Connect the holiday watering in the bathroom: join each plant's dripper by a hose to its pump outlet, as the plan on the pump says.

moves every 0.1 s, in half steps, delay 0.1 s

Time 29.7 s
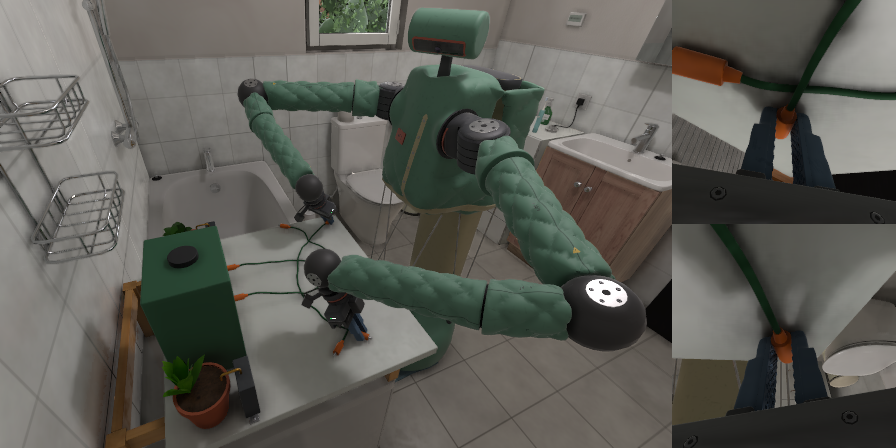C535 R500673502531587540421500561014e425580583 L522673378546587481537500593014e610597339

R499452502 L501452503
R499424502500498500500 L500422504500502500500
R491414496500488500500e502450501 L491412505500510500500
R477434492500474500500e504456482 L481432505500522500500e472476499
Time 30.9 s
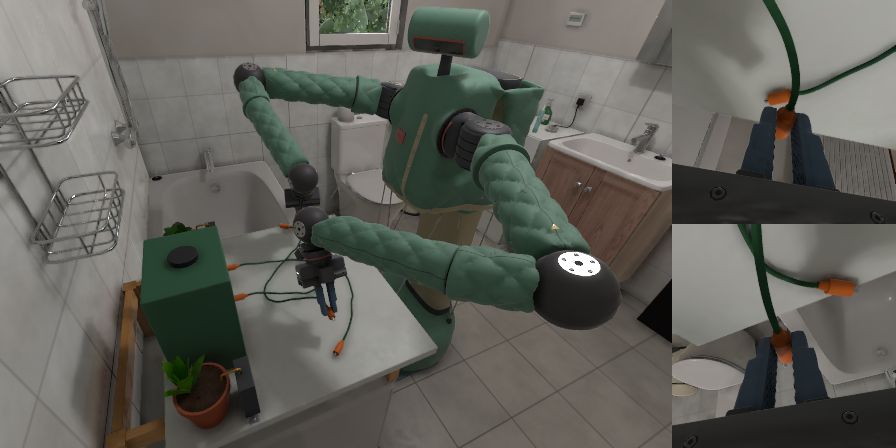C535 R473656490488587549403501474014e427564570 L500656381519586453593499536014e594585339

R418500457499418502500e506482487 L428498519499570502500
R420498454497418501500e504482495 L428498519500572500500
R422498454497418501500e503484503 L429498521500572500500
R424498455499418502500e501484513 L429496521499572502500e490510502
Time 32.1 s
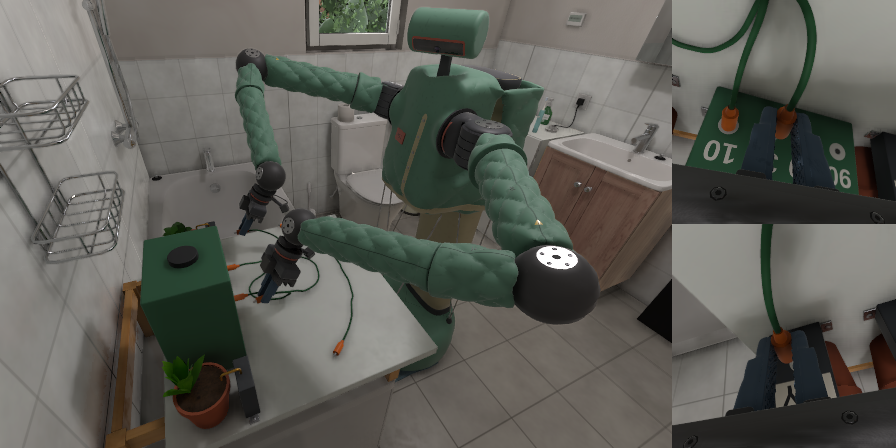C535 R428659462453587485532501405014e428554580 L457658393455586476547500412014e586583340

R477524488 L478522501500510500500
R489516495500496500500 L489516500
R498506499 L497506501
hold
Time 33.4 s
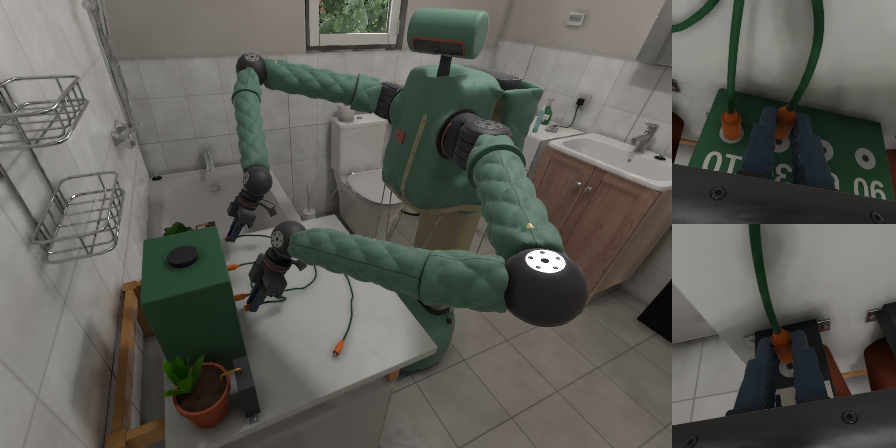C535 R419663460455587480540500408014e428557582 L450663389453586480540500408014e584585341

R486496496 L486496496
R485496494 L485496495
R484496493 L483496495
R479498493 L479496493
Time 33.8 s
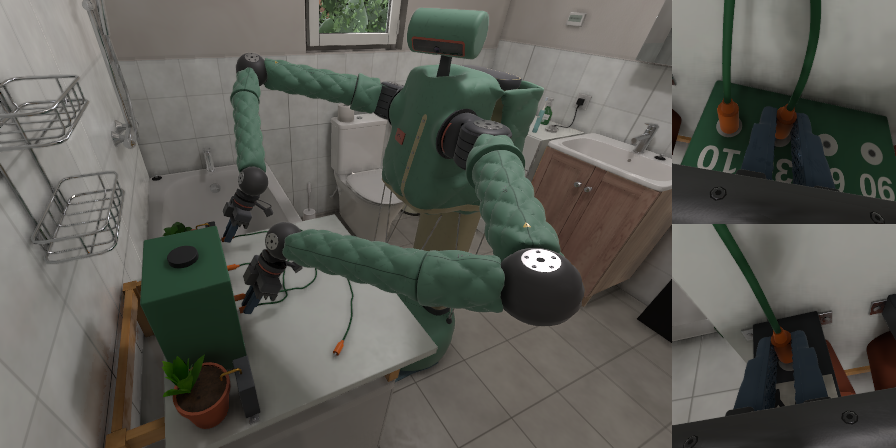C535 R417663459455587480540500408014e428557582 L448663388453586480540500408014e582585341

R475498491 L475498491
R472498490 L474498491
R474498491 L477498492
R475498491497500503500 L475498491
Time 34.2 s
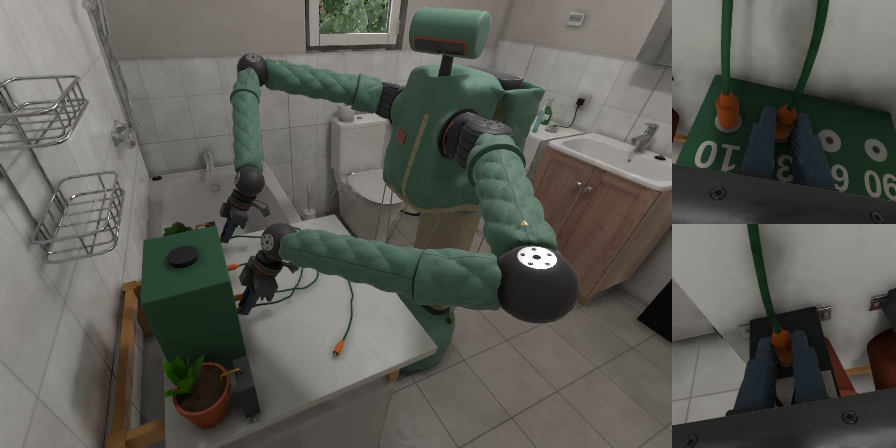C535 R415663458456588481540501408014e428558581 L447663387454587480540500408014e580585341

L475498491498500504500
R475498491
hold
hold
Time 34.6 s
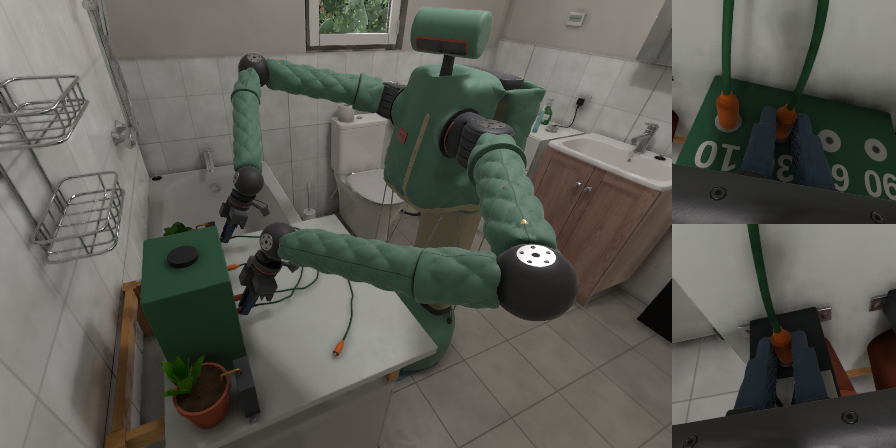C535 R415663458457588481540500408014e428559581 L447662387455587480540500409014e579585342

R488498497 L488498497
R501498503 L501498503
R505498504 L503498503
L503498503
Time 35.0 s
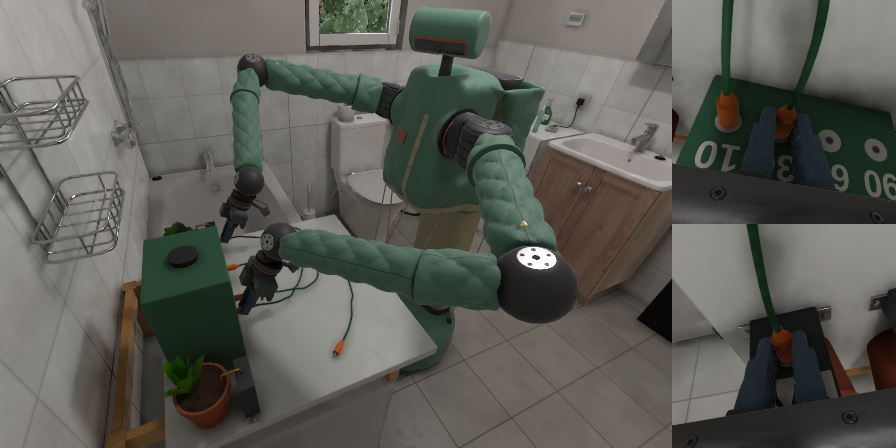C535 R415663458456588480540500408014e427559581 L447663387454586480540500409014e580586341

hold
hold
hold
L503494503 B500500500
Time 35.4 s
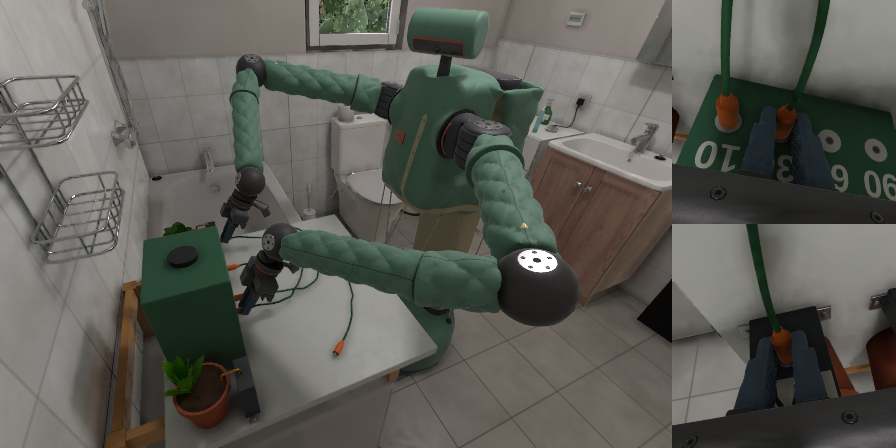C535 R415663458455587480540500409014e427558582 L447663387453586479540500408014e581586341

hold
hold
hold
R500496504500500500520 L503494503500500500520
hold
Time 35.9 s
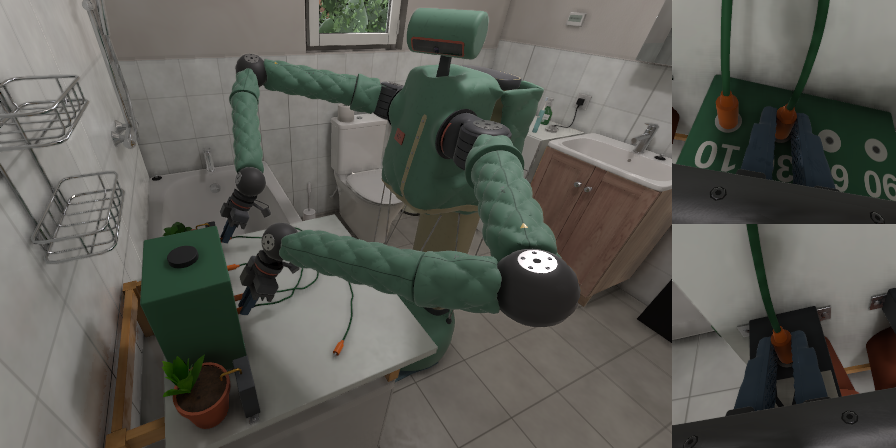C535 R415663458455587480541500409014e427558582 L447663387453586480540500408014e581586341

hold
hold
R504496502 L502496501
R505490502 L504490502
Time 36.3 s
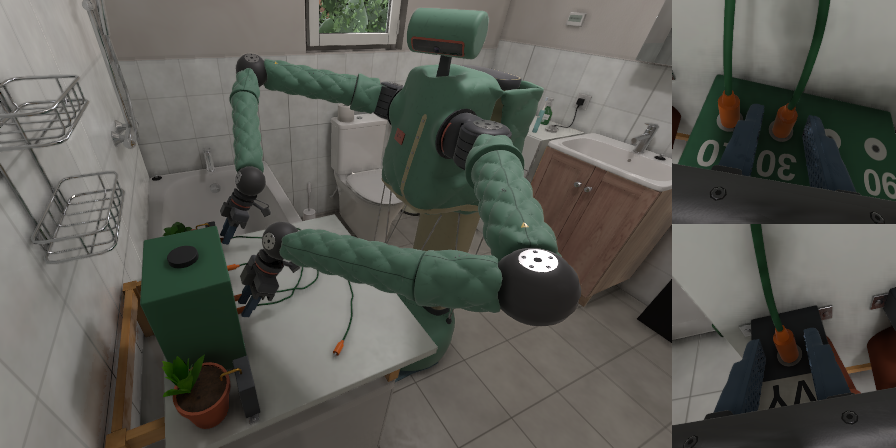C535 R415663458455587480541500409034e427558582 L447662388453586480540500408034e581585341

R509476504 L507478505
R516458509500502500500 L515460506
R524452515500504500500 L528452506500496500500
R537460525500510500500 L544460500500488500500
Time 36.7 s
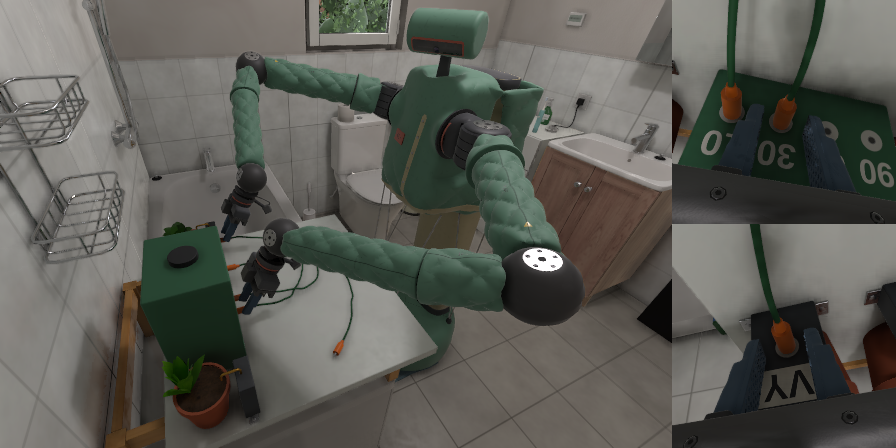C535 R417659458455587480540500408034e428556583 L448659388453586480540500408034e583584341

R548476534500518500500 L563476491500480500500
R562490547500526500500e502492496 L583488480500474500500
R574496555500532500500 L598496476500468500500
R583498561500534500500 L609498472501464498500
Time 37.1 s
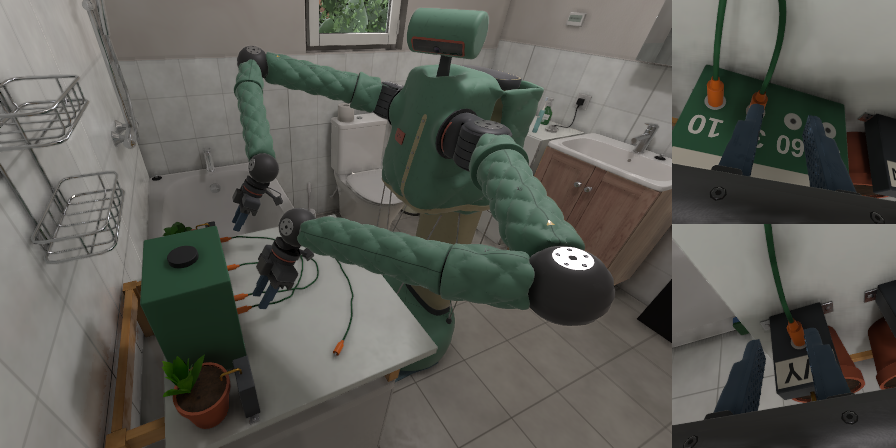C535 R426653465453587485529499404034e429552585 L460653386456586474551500414034e593583339

R586498562500536500500 L612498473501462498500e571504497
R585498564502536501500 L612498473499462497500e573500497
R586498562502536501500 L612498475498462499500e572502501
R586500562500536500500 L613500471501462498500e579506504
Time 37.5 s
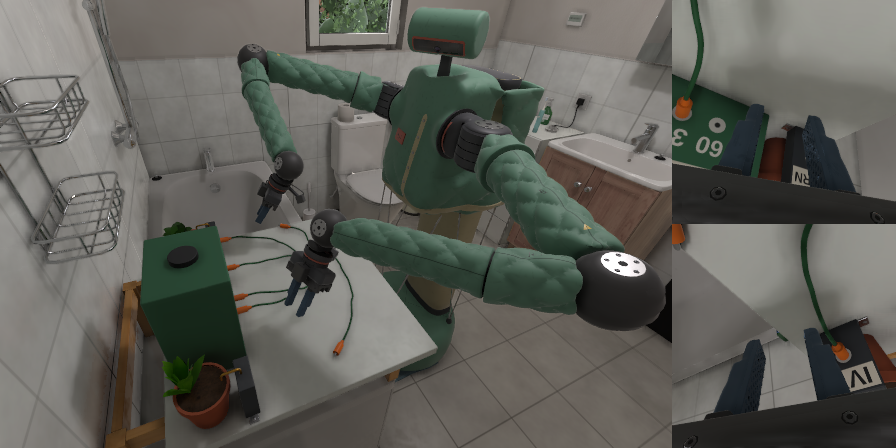C535 R443653477450587497505499400034e429551585 L482653380464586464571500430034e610584338

R579504559500534500500 L605502474501466498500e574508506
R571510553501530498500 L593508478501470498500e565506507
R555518539501522498500 L568518484500476500500
R533526525500514500500 L541524492500486500500
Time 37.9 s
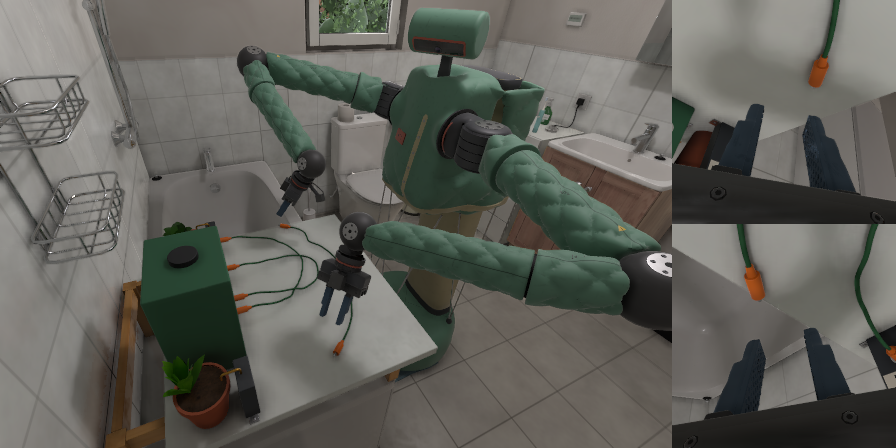C535 R461654489451587510480499402034e428554581 L506655374475587457587500451034e630585340

R516526514 L521524498
R504518506 L506516501498498499500
R501508503 L502508501
R501502503500502500500
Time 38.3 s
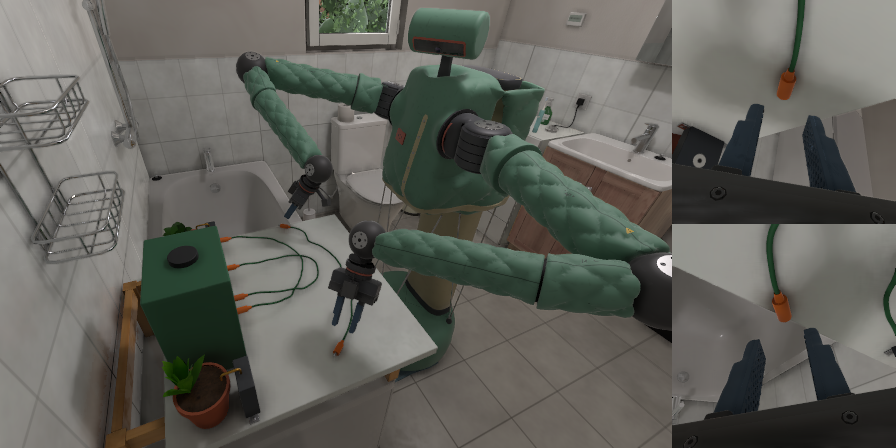C535 R464659492451587512476499403034e428557580 L510660372478586455590500456034e631586340

hold
hold
hold
R497502503 L498500499
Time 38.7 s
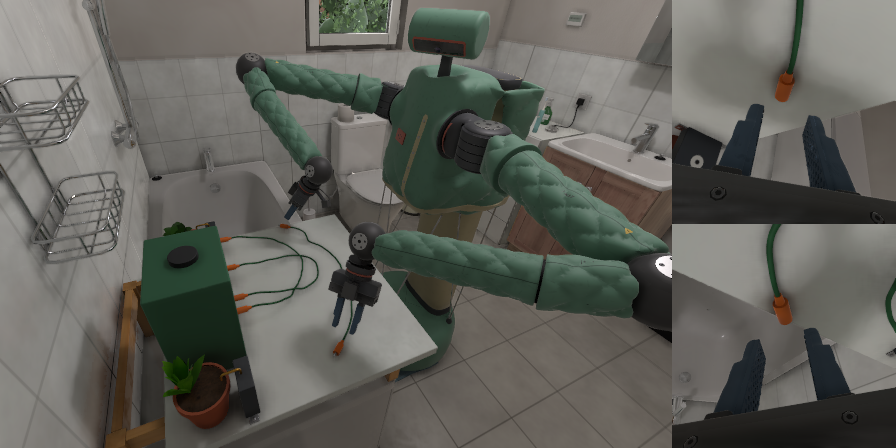C535 R464659492451587512475500403034e428557579 L510660372478586455590500456034e631586340

R489510504 L494508493
R482526507 L491524485
R477542507500502500500e496526500 L488540482500498500500
R482550505 L492548488
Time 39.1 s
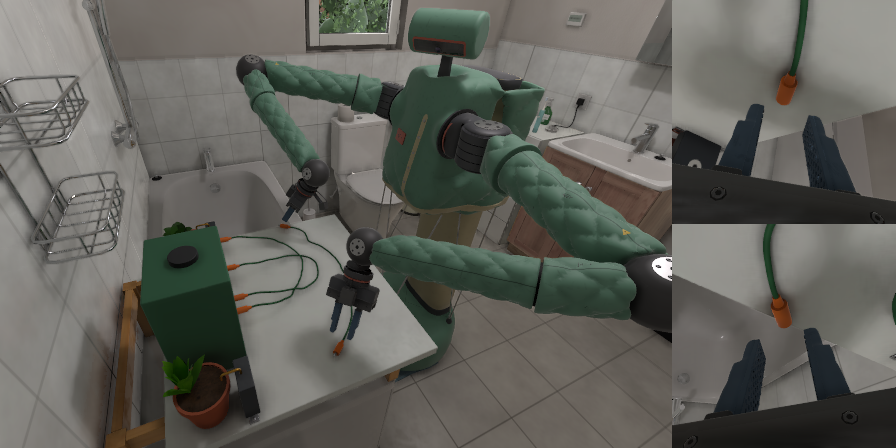C535 R461663492451587512475500403034e427559580 L508664370478586455590500456034e630586340

R492550503 L496548494
R499534502 L501532498
R503518503 L502516501
hold
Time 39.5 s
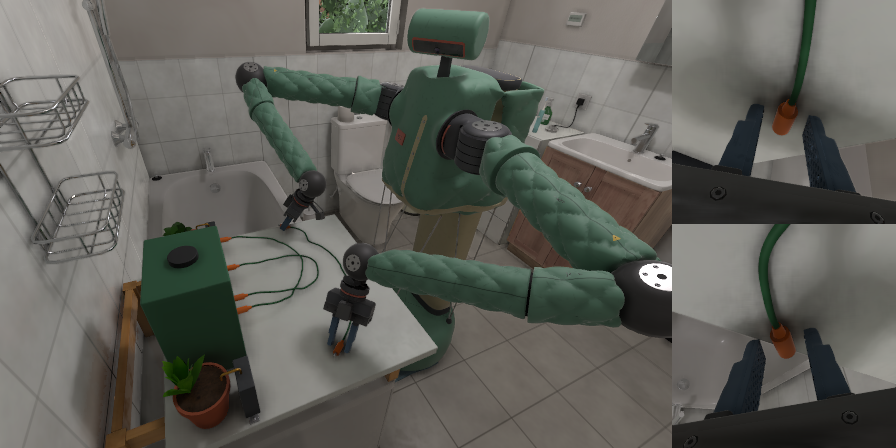C535 R459672492452587513474500403034e426565579 L507672368478586455590500456034e628589339

R501500503
hold
L501498503
Le487496499
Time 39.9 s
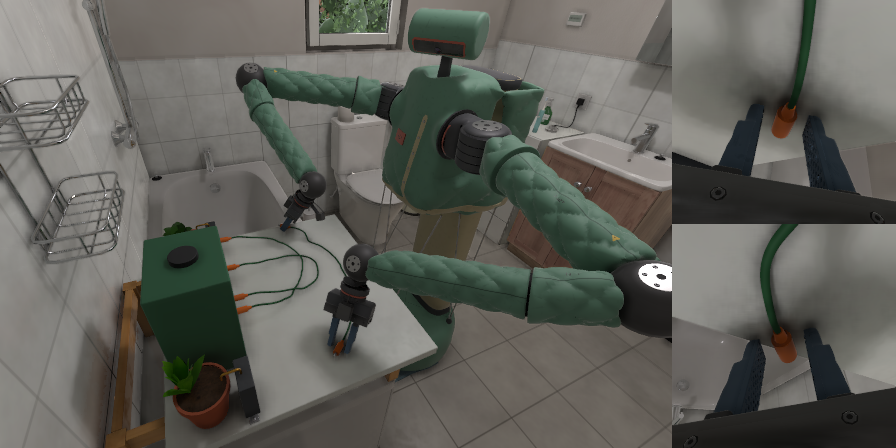C535 R459673492452587513474500403034e426566579 L507673368478586455590500456034e628589339

hold
R501496503500500500466 L501496503500500500466
hold
hold
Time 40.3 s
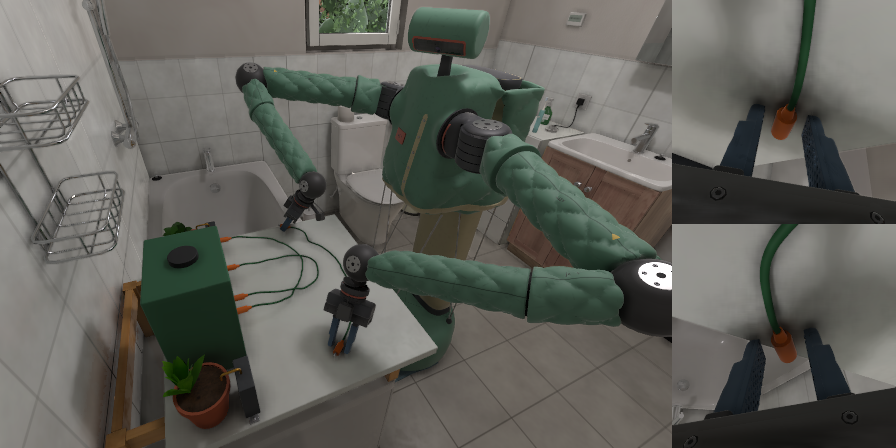C535 R459673492452587513474500403030e426565579 L507673368478587455590500456015e627589339

hold
hold
hold
R501490503 L501488503
R501478503 L501476503
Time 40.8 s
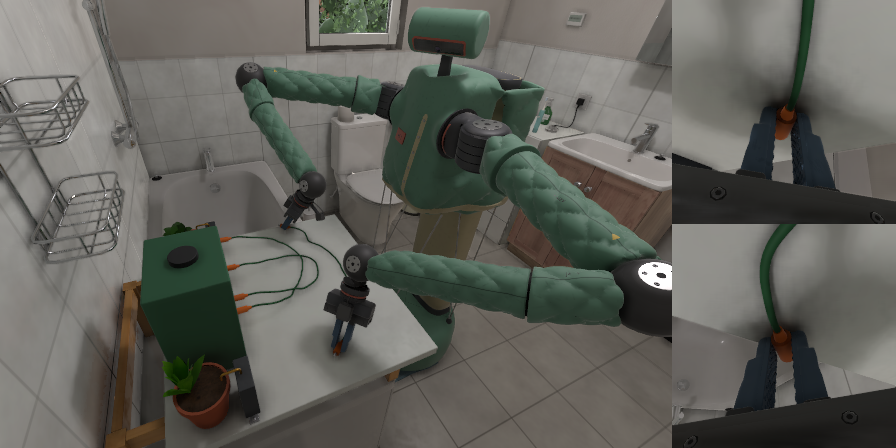C535 R459673492452587513474500403014e426565579 L507673368478587455590500456014e627588339

R502452501 L501450503
R501422498 L499420502
R503416484497496501500 L496412498500504500500
R504438460493492501500 L491436496502508501500
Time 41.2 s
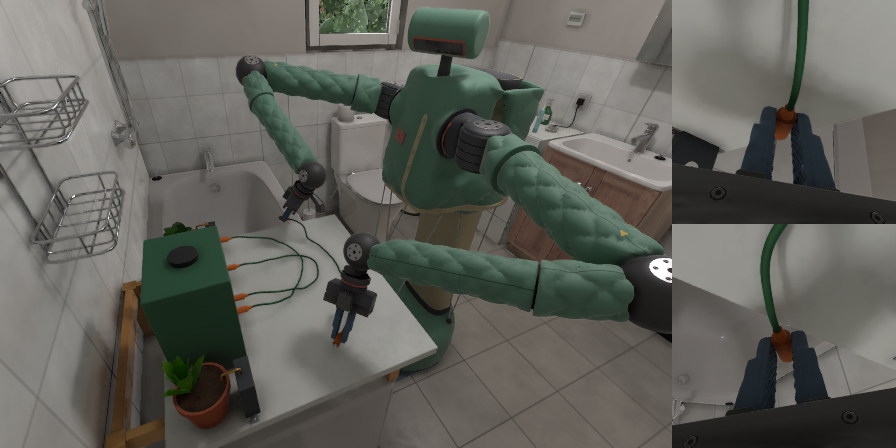C535 R459662492452587513474500403014e427560581 L507662368478587455590500456014e630587340

R505464430488488501500e505486459 L481464487501512503500
R504486401483486503500e503502438 L475488482500516504500
R504496382481482505500 L470496480502520505500
R507500374479480504500 L469498482502520505500
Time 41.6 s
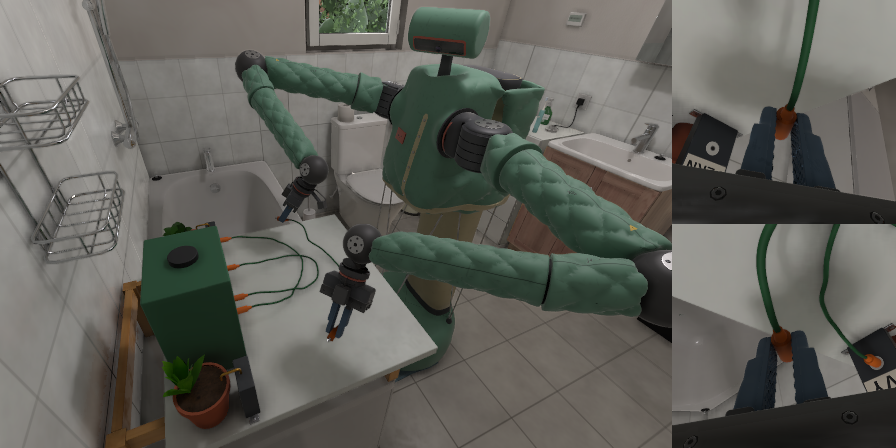C535 R460656475449586501483491402014e428555575 L503656365472586458585502448014e632585340

R508496372477478503500 L469494482502520505500
R509496375478478501500 L469494482502522505500
R508498372478478501500e508528432 L469496482502522505500
R508498372478478501500e510530432 L469498482502522505500
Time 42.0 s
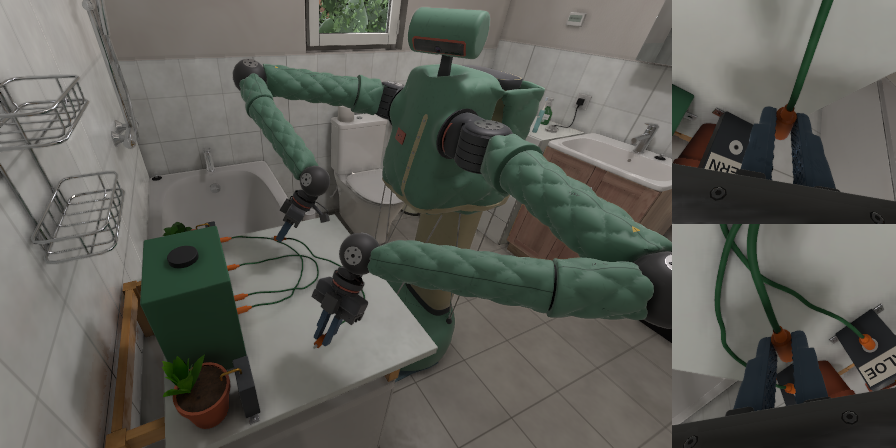C535 R461656446450584479499475403014e430560558 L495656360463586466575506434014e634585340

R510498369476478500500e512534433 L467498481505522504500
R510496373477478498500 L470496480505520504500e488494497
R511496371477478498500 L469496482505520504500
R511494371477478497500 L469494482502522505500
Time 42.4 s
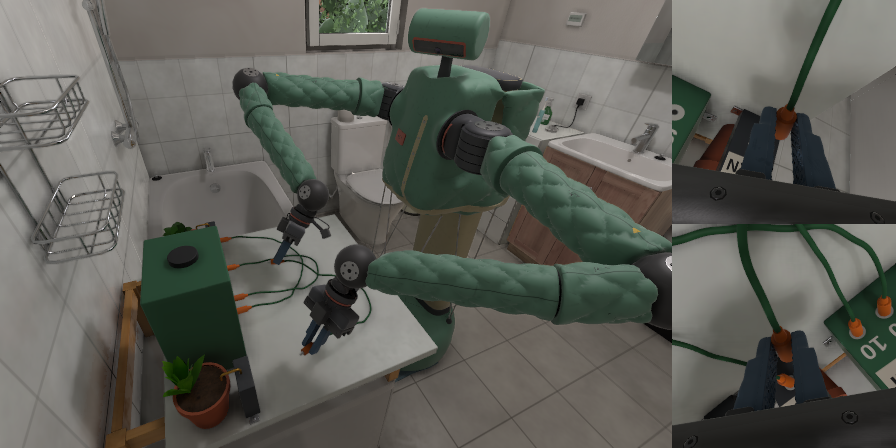C535 R463655419455580459513461409014e432565545 L489656356456586474564511424014e634584340

R513498372476478496500 L469500482503522503500
R510496373476480496500 L469498482503520503500
R511496376478480495500 L471496483505520504500
R513496372479478493500e525550434 L471496483505522504500
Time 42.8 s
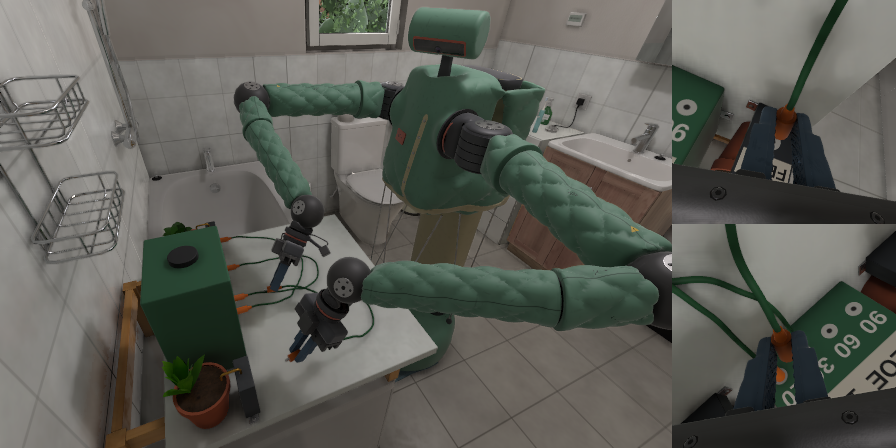C535 R465655396463574444522449417014e434572537 L483656352451585482554513417014e632584340

R509500381479480493500e526550435 L471502483505520504500
R503508399481484494500e525550443 L470510484503516503500
R495516428486488496500 L471516487501512503500
R489526456492492499500 L475524491
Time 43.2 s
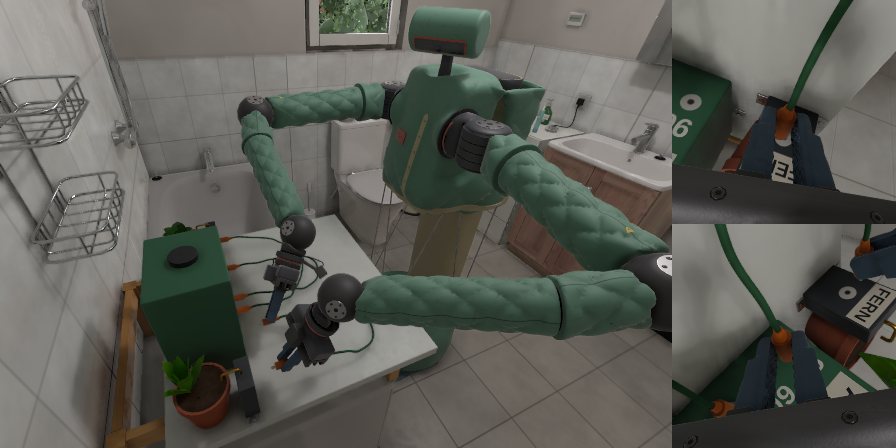C535 R466657373474568431529438427014e439580526 L476658348447585492542517411014e629584340

R487522479 L483518495500504500500
R492514494 L492512499
R497504501 L497504501500500500500
hold
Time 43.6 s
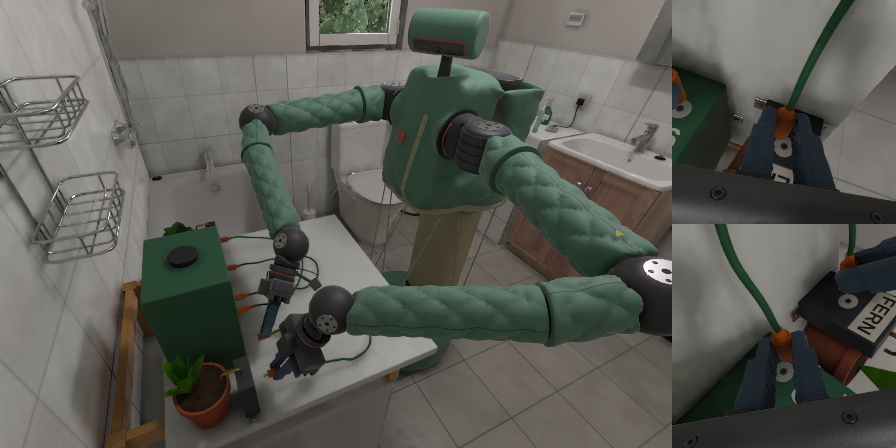C535 R464661368476566429531436430014e440586523 L473662346447584493539517410014e625586339

hold
R501498503
hold
R497498503 L499496497
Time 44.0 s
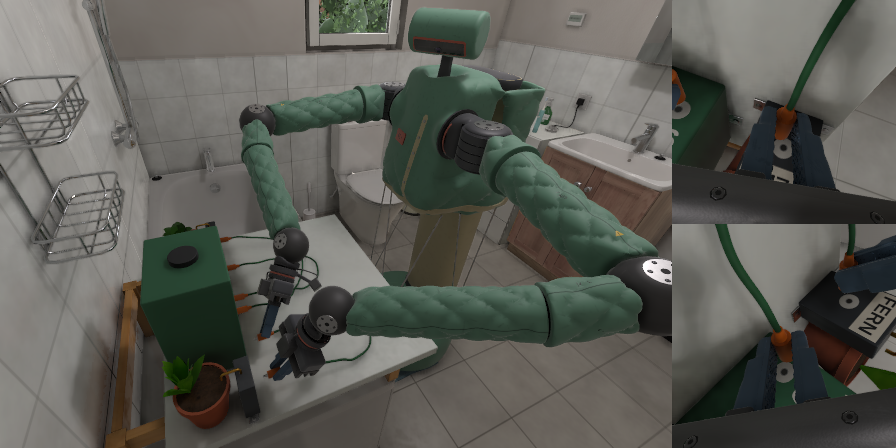C535 R464661368476566429531436430014e440586522 L473663346447584493540517410014e625586339

R489500504 L495496491501500498500
R482502505 L492496488
R481504505 L490496487501500498500
R481502503 L490496487501500498500
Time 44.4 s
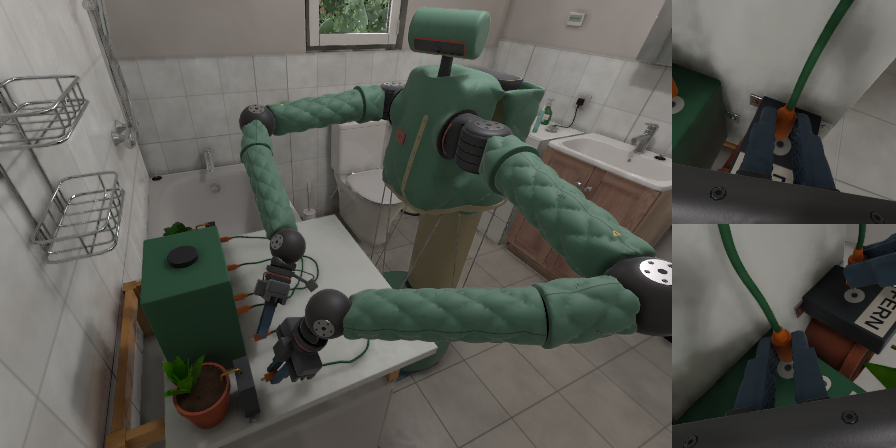C535 R461662368476566429531436430014e440587523 L472663344448585494540518410014e624586339

R485498500 L489494491e473496497
R486496498 L486494496
R486496496 L486494498
R485496495 L485496495
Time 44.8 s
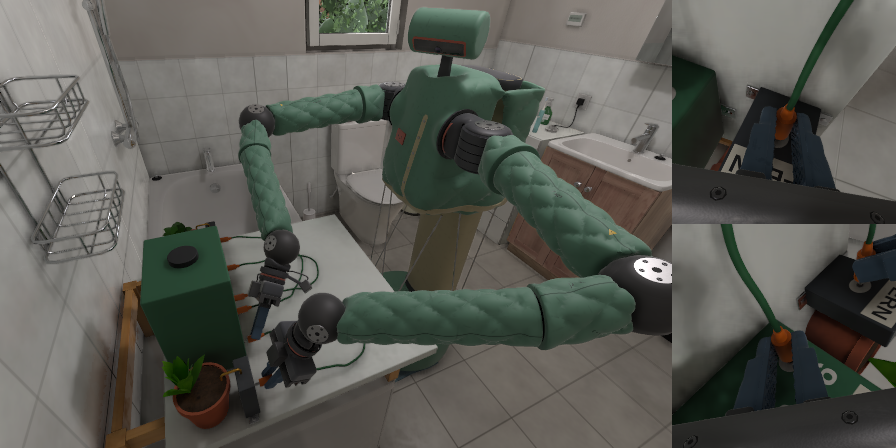C535 R458663367476566429531436430014e440587524 L469663342448585494540518410014e621585339

R479496493 L482496492
R474498491 L478498490
R473500488 L476498489
R471500487 L476498489
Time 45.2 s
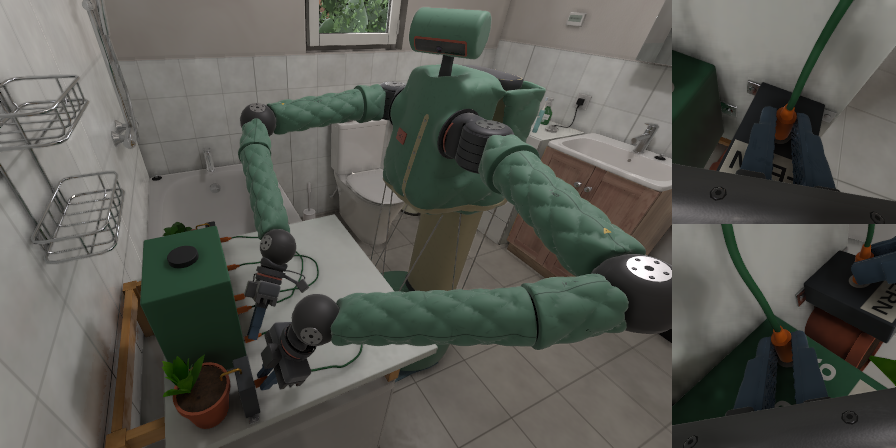C535 R456662367477567429531436430014e440586523 L467663341449586495540518410014e618585338

R476500489 L478498490
R474500489 L476498489
hold
hold
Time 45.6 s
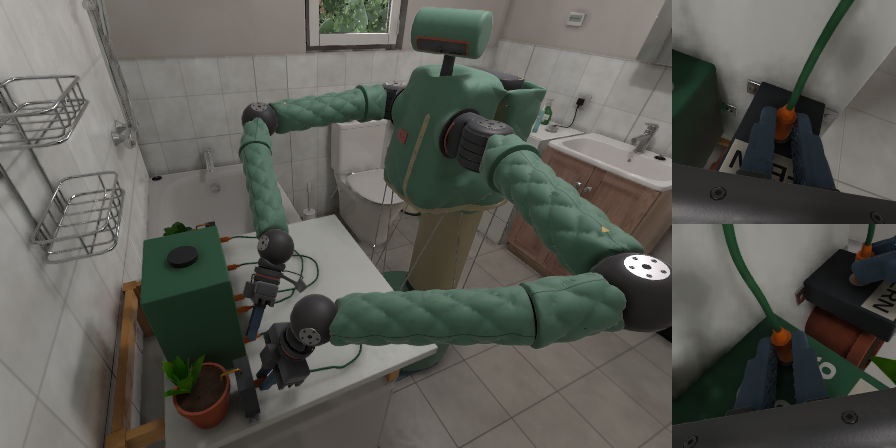C535 R456662367478568430531436429014e440586522 L467663341450586495540518410014e616585338

R489500495 L491498496
R502500501 L502498501
R505500502 L505498502
R505500504 L505496504
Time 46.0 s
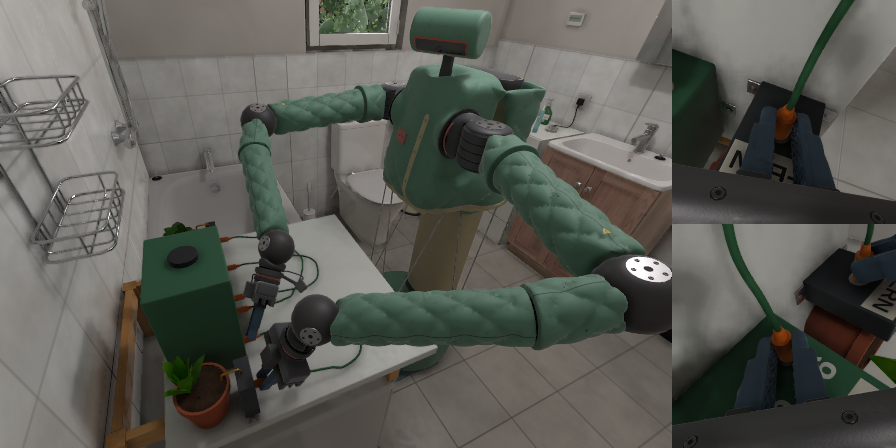C535 R456662367477566429531436430014e440586523 L467663341449586495540518410014e617585338

hold
R498500504 L498496504
hold
hold
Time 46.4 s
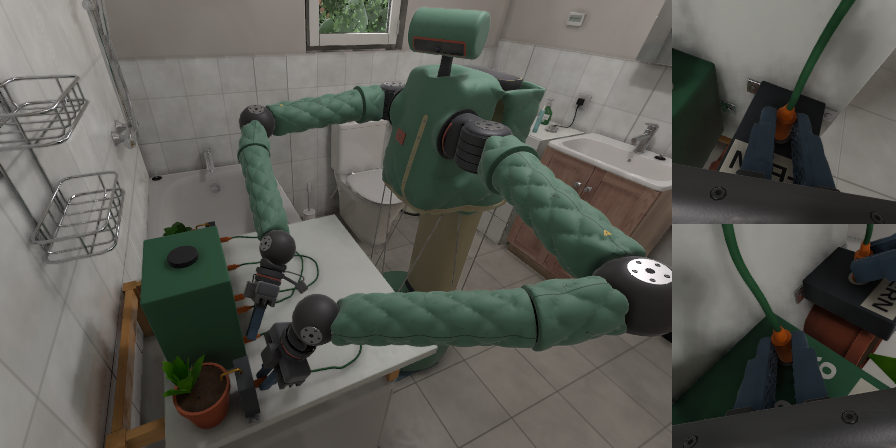C535 R456662367476566429531436430014e440587524 L467663341448585494540518410014e618585338

R503494503500500500500 L501496503 B500500500
hold
hold
hold
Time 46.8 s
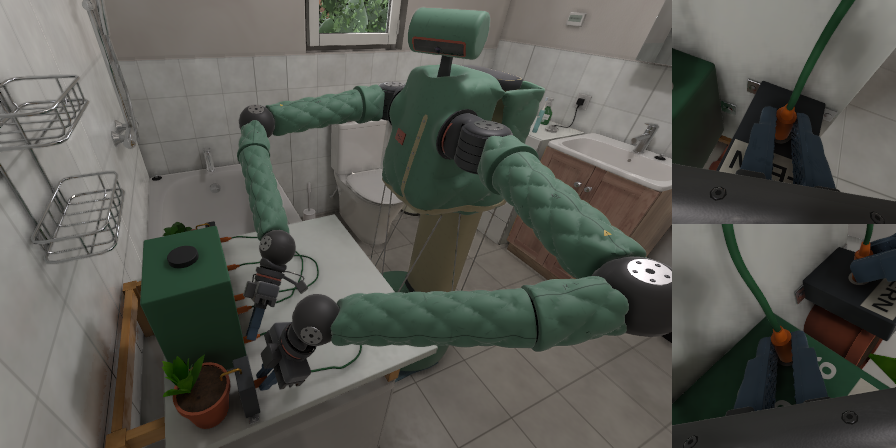C535 R456662367477566429531436430014e440587524 L467663341448585494540518410014e619585338

R503496503500500500520 L501496503500500500520
hold
hold
hold
hold
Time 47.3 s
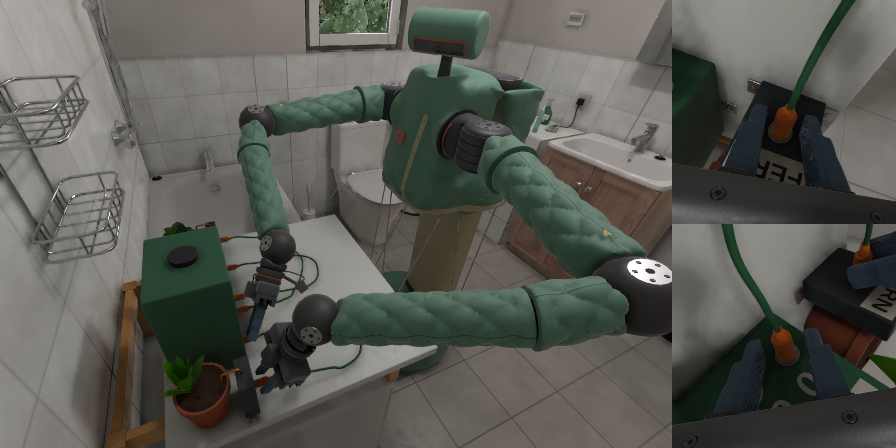C535 R456662367477566429531436430034e440587524 L467663341448585494540518410034e619585338

hold
R502494505 L503494503
R502492510 L505488502
R503482519 L513474501
R504468530 L519456502
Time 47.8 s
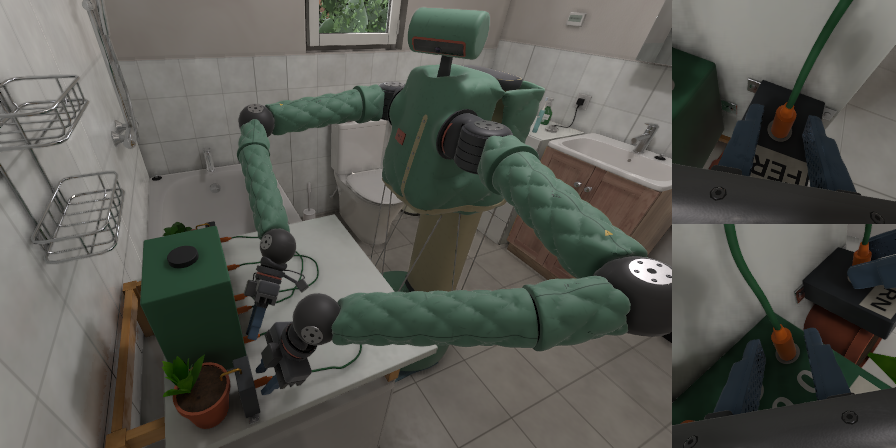C535 R456662368477566429531436430034e439586524 L468662341448585494540518410034e619585338

R508454541 L528444501
R522450545 L540442504
R535448544 L553444504
R550442544 L567442506
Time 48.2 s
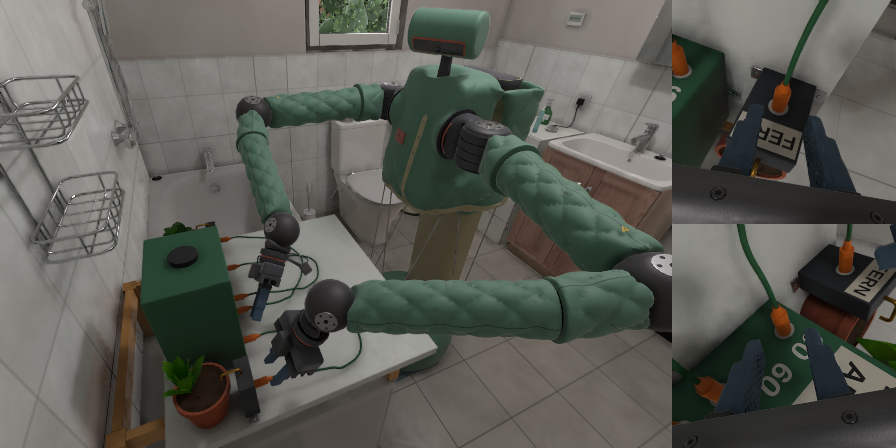C535 R460652376476566429531436430034e436580532 L476650341448585494540518410034e629583339

R560434546e496460514 L579438504
R565430551 L585438505
R564434548 L581440505
R553444543 L570446505
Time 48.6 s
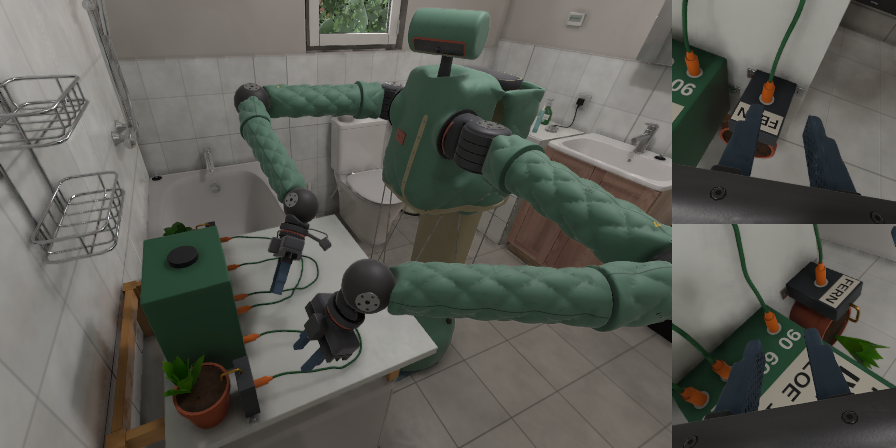C535 R471640385476566429531436430034e434573536 L490640342448585494540518410034e643583342

R540456533 L555460505
R525472522 L533474504
R513486510 L514488502
R505494504 L504494502
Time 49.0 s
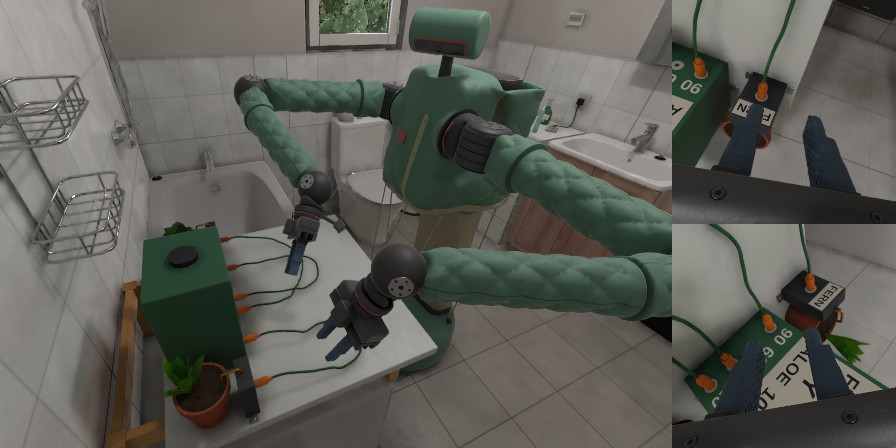C535 R478633390476566429531436430034e434568539 L499633342448585494540518410034e654583346

hold
hold
L503494503
hold
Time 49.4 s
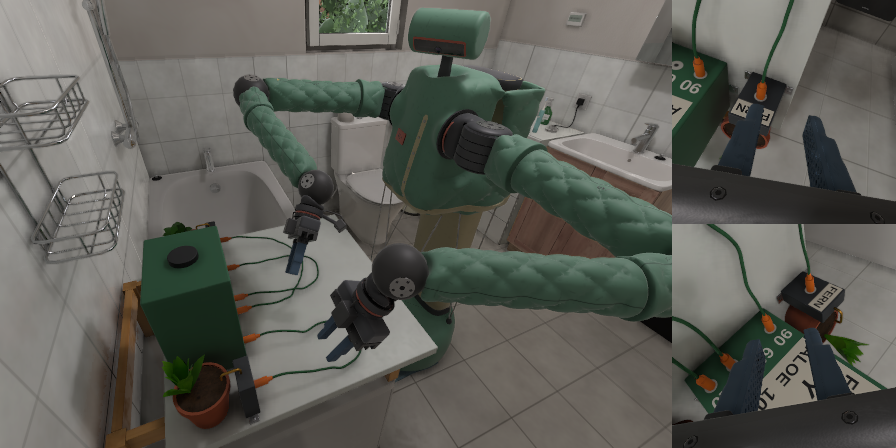C535 R478633390477566429531436430034e434568539 L500633342448585494540518410034e655583346

hold
hold
hold
hold
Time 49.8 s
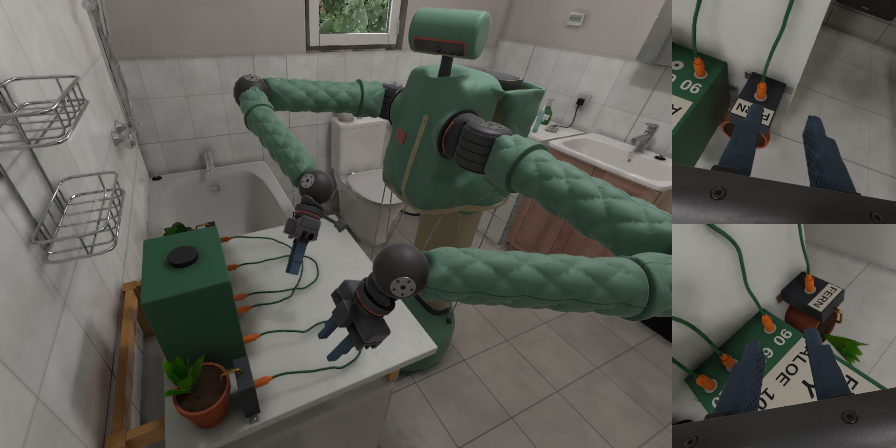C535 R478633390477566429531436430034e434568539 L500633342448585494540518410034e655583346

hold
hold
hold
hold
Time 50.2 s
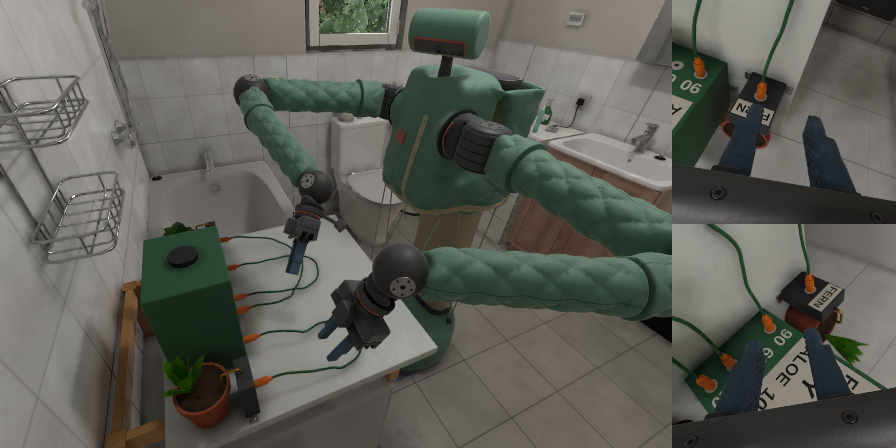C535 R478633390477566429531436430034e434568539 L500633342448585494540518410034e655583346

done
